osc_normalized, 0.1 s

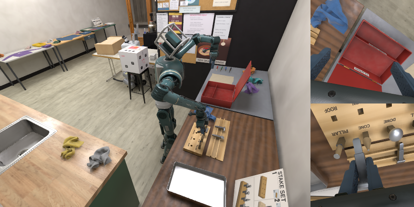R 302 -471 170, 21 -8 -97, 33 94 -1, 16. L 402 107 428, 0 0 -100, 0 100 0, 110. Base. Camera 121 -1238 1005, -16 78 -61, 99 14 -7

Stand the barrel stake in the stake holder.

[-0.026, 0.011, -0.023, -0.036, -0.097, -0.001, 1.00, 0.000, 0.000, 0.000, 0.000, 0.000, 0.000, -1.00, 0.000, 0.000, 0.000]
